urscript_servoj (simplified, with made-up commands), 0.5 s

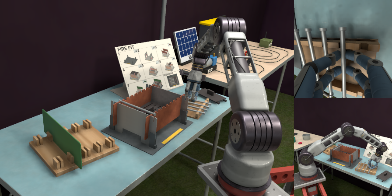R joints 109 52 72 10 74 26, 154 -599 34, 26 22 -94, -72 -61 -34, 4, tips 18 -9 146, 18 11 146, -18 11 147, -18 -9 147. Torso joints 293. Base. Camera 972 585 681, -39 -82 -42, -91 41 6
servoj([1.9020, 0.9020, 1.2579, 0.1804, 1.2896, 0.4595])
rq_move(247)
set_thumb([0.018, -0.009, 0.146])
set_index([0.018, 0.011, 0.146])
set_middle([-0.018, 0.011, 0.147])
set_ring([-0.018, -0.009, 0.147])
set_torso([0.293])
set_base([0.000, 0.000, 0.0000])

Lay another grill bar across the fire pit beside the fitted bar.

servoj([1.8937, 0.8496, 1.2660, 0.1806, 1.3318, 0.4757])
rq_move(255)
set_thumb([0.018, -0.001, 0.143])
set_index([0.018, -0.001, 0.141])
set_middle([-0.018, -0.004, 0.140])
set_ring([-0.018, 0.005, 0.141])
set_base([0.000, 0.000, -0.0003])
